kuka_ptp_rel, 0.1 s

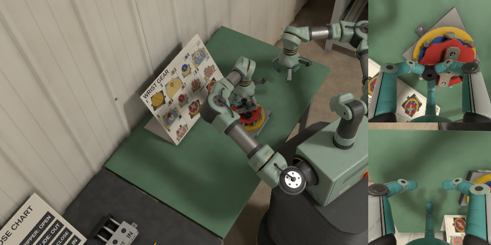R joints 104 40 -94 101 -116 112 122, 500 -201 125, 0 0 -100, 14 99 0, 56, tips 0 -35 137, 31 18 137, -31 18 137. L joints 109 12 -113 87 -95 88 -125, 519 28 81, 0 0 -100, -98 -21 0, 21, tips 0 18 131, 15 -11 130, -18 -6 130. Torso joints 304. Base. Camera -390 770 1676, 51 -24 -82, -56 -82 -11

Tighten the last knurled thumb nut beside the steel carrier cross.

R: PTP_REL {A1 -0.01, A2 -0.02, A3 -0.01, A4 -0.07, A5 0.00, A6 -0.01, A7 -0.05}
R: GRIP(55.1)
L: PTP_REL {A1 -0.03, A2 -0.02, A3 0.00, A4 -0.08, A5 0.00, A6 0.02, A7 -0.05}
L: GRIP(6.3)
